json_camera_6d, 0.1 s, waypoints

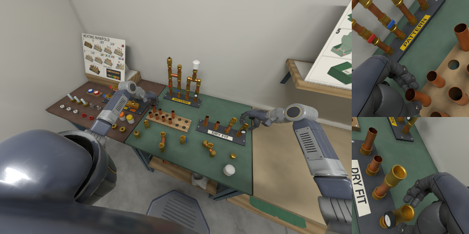R 387 45 645, -2 64 77, -38 -71 59, 34, tips 15 21 125, 24 70 125, 6 71 125, -10 42 56, -22 41 52. L -152 -73 796, 0 63 78, -70 56 -45, 17, tips 15 -30 125, 24 -62 126, 6 -63 126, -10 -40 66, -21 -39 60. Base. Head 22 51. Camera 1446, 0 -63 -78
{"right": {"position": [0.387, 0.045, 0.645], "rotation": [-0.925, 0.275, -0.262, -0.379, -0.714, 0.588], "gripper": 0.034, "thumb": [0.015, 0.021, 0.125], "index": [0.024, 0.070, 0.125], "middle": [0.006, 0.071, 0.125], "ring": [-0.010, 0.042, 0.056], "little": [-0.022, 0.041, 0.052]}, "left": {"position": [-0.152, -0.073, 0.796], "rotation": [0.718, 0.538, -0.441, -0.696, 0.560, -0.450], "gripper": 0.017, "thumb": [0.015, -0.030, 0.125], "index": [0.024, -0.062, 0.126], "middle": [0.006, -0.063, 0.126], "ring": [-0.010, -0.040, 0.066], "little": [-0.021, -0.039, 0.060]}, "base": [0.000, 0.000, 0.000], "head": [0.381, 0.884]}

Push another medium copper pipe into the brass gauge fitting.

{"right": {"position": [0.387, 0.044, 0.644], "rotation": [-0.925, 0.275, -0.262, -0.379, -0.715, 0.588], "gripper": 0.039, "thumb": [0.015, 0.019, 0.125], "index": [0.024, 0.073, 0.125], "middle": [0.006, 0.074, 0.125], "ring": [-0.010, 0.041, 0.063], "little": [-0.021, 0.039, 0.057]}, "left": {"position": [-0.151, -0.073, 0.796], "rotation": [0.718, 0.538, -0.441, -0.696, 0.560, -0.450], "gripper": 0.001, "thumb": [0.016, -0.042, 0.121], "index": [0.023, -0.058, 0.124], "middle": [0.006, -0.057, 0.124], "ring": [-0.010, -0.040, 0.064], "little": [-0.021, -0.039, 0.058]}, "base": [0.000, 0.000, 0.000], "head": [0.370, 0.883]}
